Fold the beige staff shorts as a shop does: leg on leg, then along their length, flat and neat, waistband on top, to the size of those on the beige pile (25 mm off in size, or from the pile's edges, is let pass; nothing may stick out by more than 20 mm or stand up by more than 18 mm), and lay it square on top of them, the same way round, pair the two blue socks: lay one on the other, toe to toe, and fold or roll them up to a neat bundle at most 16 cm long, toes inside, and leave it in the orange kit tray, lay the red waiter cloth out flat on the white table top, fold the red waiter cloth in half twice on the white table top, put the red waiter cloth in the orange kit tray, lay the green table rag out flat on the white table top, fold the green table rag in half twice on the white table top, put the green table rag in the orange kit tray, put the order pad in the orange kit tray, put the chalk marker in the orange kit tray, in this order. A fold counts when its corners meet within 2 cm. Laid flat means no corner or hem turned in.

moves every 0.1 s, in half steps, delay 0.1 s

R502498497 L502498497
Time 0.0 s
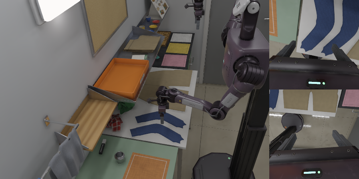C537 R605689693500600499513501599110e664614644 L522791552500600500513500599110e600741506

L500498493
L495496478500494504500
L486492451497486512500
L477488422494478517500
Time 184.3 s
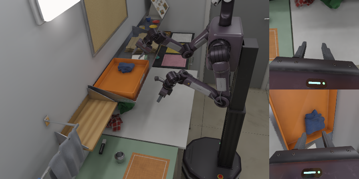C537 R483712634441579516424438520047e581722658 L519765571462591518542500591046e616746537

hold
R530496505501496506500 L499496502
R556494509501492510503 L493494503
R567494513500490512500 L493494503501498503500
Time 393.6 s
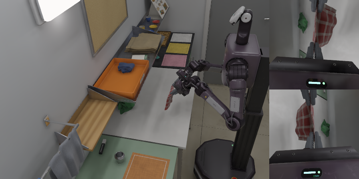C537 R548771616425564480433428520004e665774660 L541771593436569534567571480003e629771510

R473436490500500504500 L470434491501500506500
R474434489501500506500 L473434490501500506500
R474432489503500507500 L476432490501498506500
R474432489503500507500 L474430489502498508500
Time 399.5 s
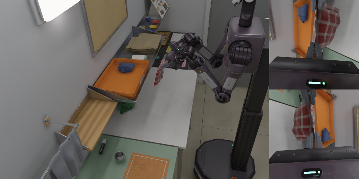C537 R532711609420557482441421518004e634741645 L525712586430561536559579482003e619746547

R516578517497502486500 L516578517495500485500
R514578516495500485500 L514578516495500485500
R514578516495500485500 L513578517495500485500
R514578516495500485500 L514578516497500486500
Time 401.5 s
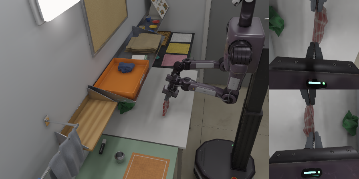C537 R540792623458586470410465527004e651746638 L533792600471593524590535473003e630747545

R503514499501500503500 L504514498501500503500
R503518499501500506500 L506520499501500506500
R511522497503500511500 L511522497503500511500
R523522493506500518500 L520520494505500519500
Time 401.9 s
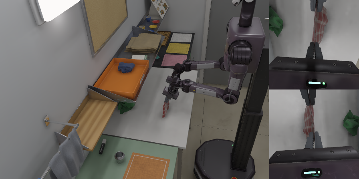C537 R540796623455585471411462527004e652746640 L534796600468592525589538473003e631747545

R532518489506500520500 L531518491505500522500
R535514489505500519500 L535516489506500518500
R535514489504500517500 L535516489505500515500
R532516489504500512500 L531516491504500512500
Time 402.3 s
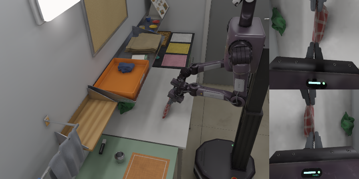C537 R547800621444579475418449525004e664747647 L540801598456585528582551475003e641747537

R531518491504500512500e541496506 L530518490504500512500e537492483
R529520492504500512500 L529518492503500511500
R530520490503500511500 L531520491503500511500
R529522492503500511500 L531522491503500511500
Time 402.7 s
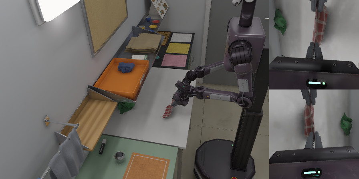C537 R553804619437574477422442523004e674746650 L546805596449580530578558476003e649745532

R529524492503500511500 L529524492504500509500
R527524491502500508500 L526524492502500508500
R526524492503500507500 L526524492503500507500
R528526494503500507500 L527526491501500506500
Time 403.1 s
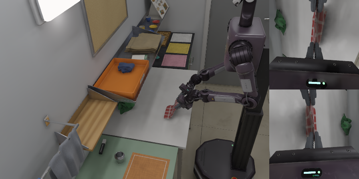C537 R559810617432570478426436522004e680745651 L552810594444576532574564477003e654743528

R526526492501500506500 L527526491501500506500
R526524492 L526526492
R526524492501500503500 L526526492501500503500
R526526492501500506500 L526524492502500504500
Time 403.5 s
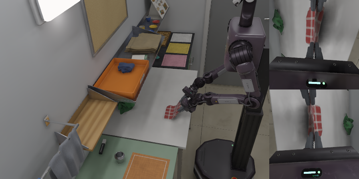C537 R565816616430569479428434522004e683744651 L558816593441574533572566478003e657741526

R526526492 L528526494
R526526492501500503500 L526526492501500503500
R526526492501500503500 L526526492500500504500e512496503
R526526492501500503500 L526526492
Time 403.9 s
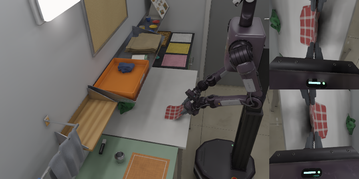C537 R570822614429567479430432521004e685744650 L563822591440573533570568479003e659740524

R526526492501500503500 L526526492501500503500
R526526492501500503500 L526526492
R524522491 L526522492501500503500
R524514491 L523514493
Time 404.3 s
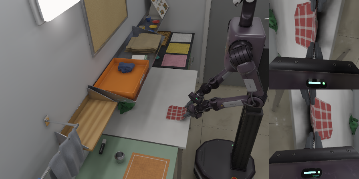C537 R575828612428566479431431521004e687743649 L568828589438571533569569479003e661739525

R520508494 L520508494
R517504496 L515504495
L509502496
hold
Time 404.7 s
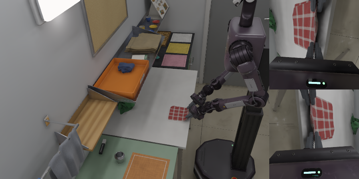C537 R579830611428566479431431521004e689743649 L572830588438571533568570479003e663739524

R501500498
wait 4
R500500500
L500500500
hold
L501500498
hold
R501500498500500500512 L501500498500500500513
L500500500
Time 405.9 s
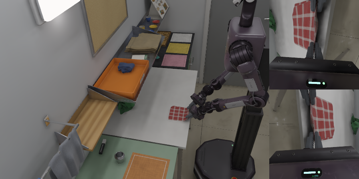C537 R579830611428566479431431521004e689743649 L572830588438571534568570479003e663738524

R500500500
L500498500
hold
hold
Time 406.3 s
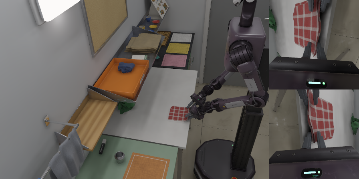C537 R579829611427566479431431521016e689743649 L572830588438571534568570479016e663739524

R500502500502500501504 L503500499501500498504
R497498501 L500498500
R497498501 L499498502
R494496501 L497496501
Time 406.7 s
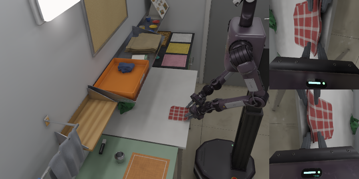C537 R579829611427565480432430521020e689743649 L572829588438571534569570479019e663739523

R494494501 L497494501
R506494499 L503494499
R517496496 L514496497
R523496493e519492493 L523494493
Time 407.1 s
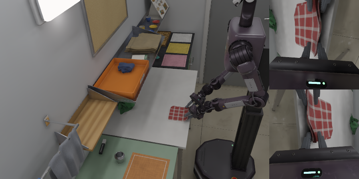C537 R578828611427566480431430521020e689743649 L571829588438571534569569479020e663738523

R526492492498500499504 L527492491500500500504
R524486491498500496500 L523486493499500497500
R518482494499500494510 L518482494497500493510
R508482498498500492500 L508482498498500492500
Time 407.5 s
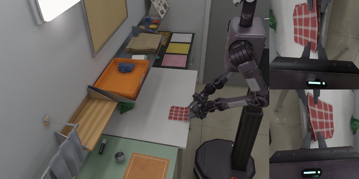C537 R583827610428566479430431521020e693741648 L576827587439572534570569479020e666736521

R499484502498500492525 L501484498501502491517
R494478506496500488500 L491478499501502487500
R489472507492500483512 L485472498503502480511e493502496
R482474510490498478500 L478474498505504473500e482510498
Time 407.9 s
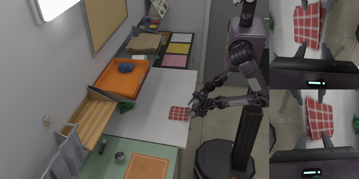C537 R583822610433571478426437523045e695740649 L576823586445577534575563478045e667735519

R478484512490498475503 L473484498505506470504e467518503
R477492511491500476500 L473492498504506474500e465522511
R478494510493500481504 L475496499504504479504
R481496512493498484500 L477496500504502479500
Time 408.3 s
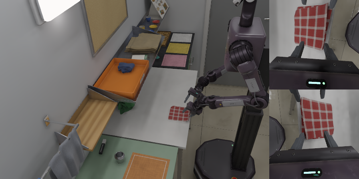C537 R579819612447580472416453526059e689742650 L571819586463585538585547477059e662738520

R481498512493498481503 L476496501504504479503
R470498514490500475500 L467498501503506472500
R460498520489500472500 L455498500504506467500
R458502519489498472500 L454502502504504467500
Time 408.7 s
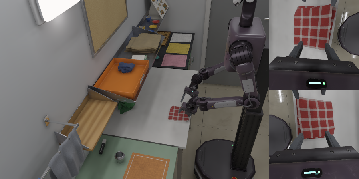C537 R573818615460585466410468528066e679746648 L565818586480589541592532476066e652744528

R462506516490498475500 L457506504503504472500
R467512515492498479500 L462512505504504474500
R470518514493500481500 L467516503505504477500
R474520512493500484500 L472520504504504482500
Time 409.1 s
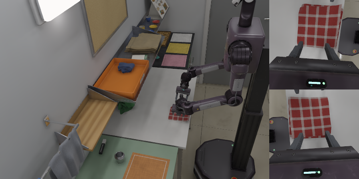C537 R564820619477588459405488529066e659747644 L554820587501590543596512473066e631747541

R478520510494500487500 L475520503502504485500
R485514505496500491500 L483514501501502491500
R492508505 L493508500500500496500
L500502500
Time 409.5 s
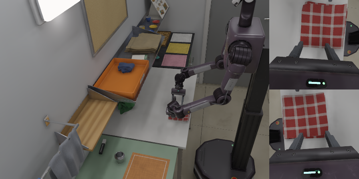C537 R559824621486588455404499529066e646746645 L548825588513588545596501471066e616746544

hold
R503498499500500500500
hold
R500500500
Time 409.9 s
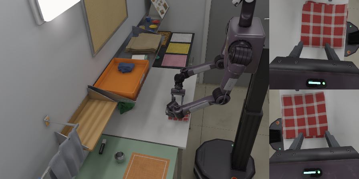C537 R559825621486588455404500529066e645745646 L548825588513588546596500471066e615746544

R502502501 L501502498
R507512500500506500500 L506512499
R510522499500510500500 L508522498
R508524498 L507524500
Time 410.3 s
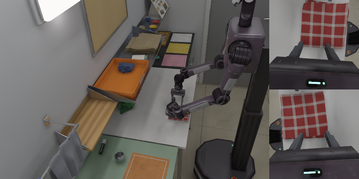C537 R559826621486588455405500531066e646745646 L548826587513588545596500471066e615746543

R504520500 L503520499
R500516500 L500514500
R500510500500502500500 L500510500
L503506499
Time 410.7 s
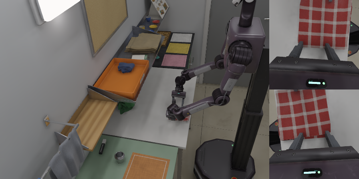C537 R559831621484588456406500533066e646745647 L549831587513588546596500471066e614745542

hold
hold
hold
R502502497
R501502494
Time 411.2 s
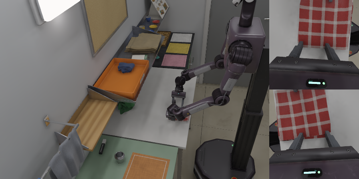C537 R559831621484588456406500534066e645745647 L549832587513588546596501471066e613745541

R501502491
R500502488
R500502488
R499502490
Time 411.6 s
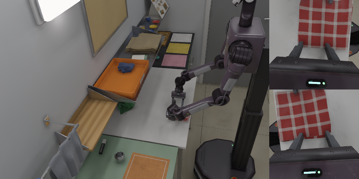C537 R559831620484588456406500534066e645745646 L549832587513588546596501471066e613745541

hold
hold
hold
R504496498
R504490498
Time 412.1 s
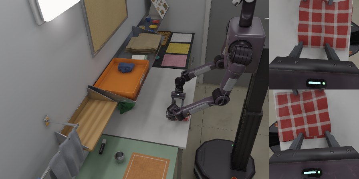C537 R559831619484588456406500534066e645745646 L549832587513588546596501471066e613745541

R503484499
R502478504 L504500498
R504478505e505500491 L506492499e504498509
R503482507e504500490 L504482500
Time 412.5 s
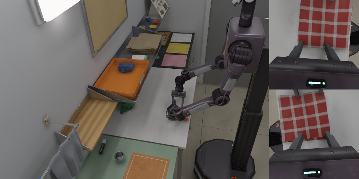C537 R559828619484588456406500534066e646746645 L549831587513588546596500471066e614745541

R502488504 L502472501
R503492502 L503470499
L503478499
L502492501
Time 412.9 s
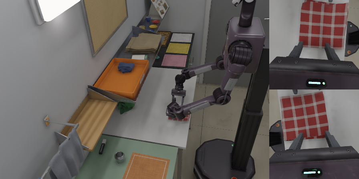C537 R559826620484588456406500534066e648746644 L549826587513588545596500471066e616746544

hold
hold
hold
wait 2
L503496502
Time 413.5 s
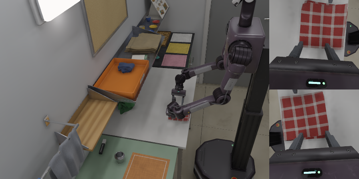C537 R559826620484588456406500534066e648746644 L549826587513588545596500471066e616746544

hold
hold
hold
R506496501501500503500 L505498503497500501503
R510490506503500507495 L507496507492500502513
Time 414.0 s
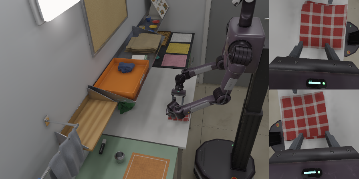C537 R559826620484588456406500534066e648746644 L549826588513588545596500471066e616746544

R520484513504498512500 L514494516488500504500
R529478518506498518489 L521492523482500506522
R535474524508498521500 L525490527477500507500
R536472525510498522484 L525492532474500508508
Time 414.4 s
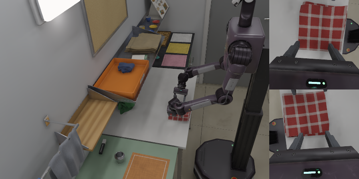C537 R563823623477588459406491533066e657747644 L551825591511592537596500471092e621746544

R537474523509500524500 L527498533474500508500
R537476523509500524494 L527504533476500509500
R537480523509498524500 L524508529477500507500
R537484523509498524496 L520508524480500506500
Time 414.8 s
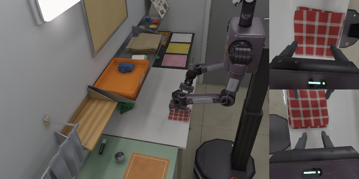C537 R571817628462585465409472531044e676746648 L557824598505598519596500471100e624747540

R537488523508498526500 L516506517485500505500
R537492523508498526500 L509506508
R537496523510498525500e562474503 L505514503497500501500
R537498523510500525500 L503522499
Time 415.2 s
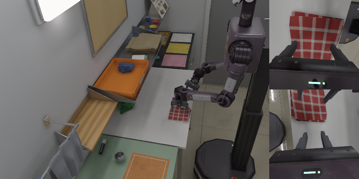C537 R579814634447579469416454528040e692741652 L560826602502600507596500471100e620747538

R534498521508500521500 L499522497
R528500520507500519500 L499520497
R519500514506500513500 L501514498
R514502508503500507500 L503508499
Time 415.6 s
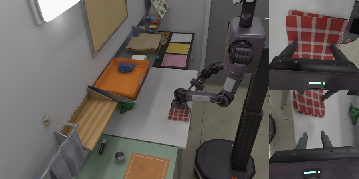C537 R586814639434571474425439523040e702736653 L560831602502600507596500471100e618746539

R506500501 L503504499502504501500
R504500498501500503500 L503502499500508500500
L504502498500514500500
L504502498501522498500
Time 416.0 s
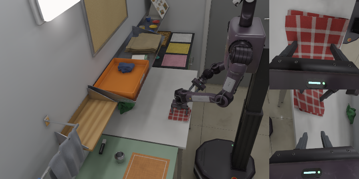C537 R588814640432569475427436522040e704734653 L560832602502600507595501469100e617746538

L506502499501526498500
L507502500500530500500
L508502498498532499500
L508502498499532497500
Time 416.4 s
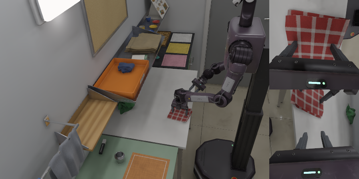C537 R588814640432569475427435522040e704734653 L561832602502600507588501452100e615746538

L508502498501532498500
L509502496500530500500
L509502496498530499500
L510502499499532497500
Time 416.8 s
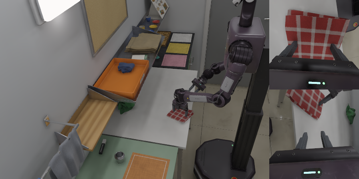C537 R588814640432569475427435522040e704734653 L562832602504600506574501433100e613745537

L510502499501532498500
L511502497500532500500
L511502497498532499500
L511502497498532499500
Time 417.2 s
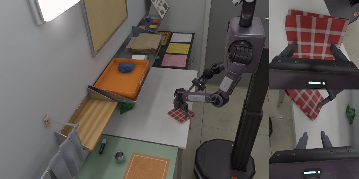C537 R588814640432569475427435522040e704734653 L564832602505600505556501417100e610745536

L511502497501530498500
L513502498501532498500
L513502498498532499500e493496503
L511502497498530499500
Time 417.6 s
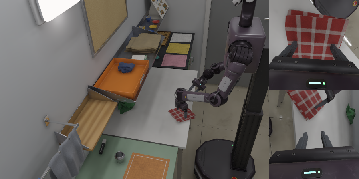C537 R588814640432569475427435522040e704734653 L565832602506600503536501407100e607744536

L513502498498532499500
L511502497500532500500
L512502496500532500500
L512502496498532499500
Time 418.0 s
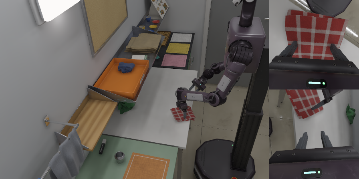C537 R588814640432569475427435522040e704734653 L567832602506600502513501401100e605743536

L513502498498530499500
L513502498499530497500
L513502498499528497500
L511502497500524500500
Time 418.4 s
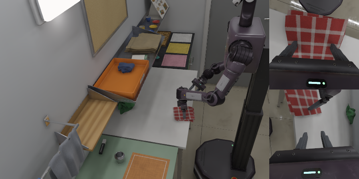C537 R588814640432569475427435522040e704734653 L569832602507600500490501400100e603742536

L509502496500518500500
L507500497498512499500
L504494498
L504482498500502500490
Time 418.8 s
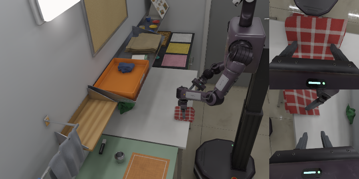C537 R588814640432569475427435522040e704734653 L570832602507600499477501403100e601741535

L503460499
R501498498 L503442499500500500460e517508506
L502428501e530512521
L503426499498500499460e543514541
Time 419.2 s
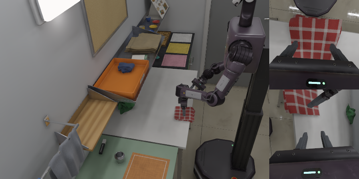C537 R588814640432569475427435522040e704734653 L571824602507600499476501403090e604742535

L502440501500500500464e550512552
L500460500e560512556
L502480497e544506539
Le516500517
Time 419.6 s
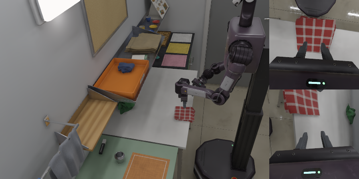C537 R588814640432569475427435522040e704734653 L570811602507600500476501403040e615745544

hold
hold
hold
hold
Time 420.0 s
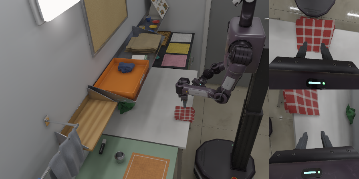C537 R588814640432569475427435522040e704734653 L571810602507600499476501403040e617746546

L501500498
hold
hold
hold
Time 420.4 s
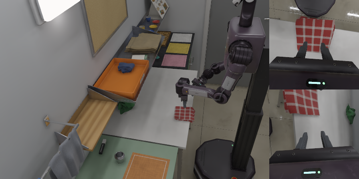C537 R588814640432569475427435522040e704734653 L571811602507600499476501403040e617746546

B496502500
B485506500
B470511501
B458516501
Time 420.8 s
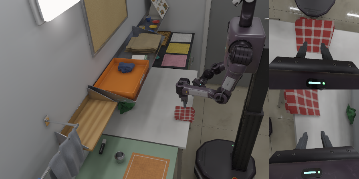C537 R589815639432569475427436523040e707734651 L572811601508600499476500403040e619746544

B454518501
B457516501
B467512501
L489502507498500499500 B483507501
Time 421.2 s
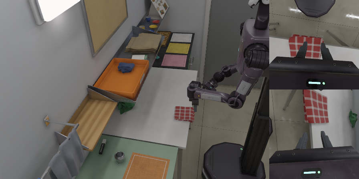C537 R607813624431568475427435522040e723734639 L590810587507600500477501403040e636746531

hold
hold
hold
L507498497
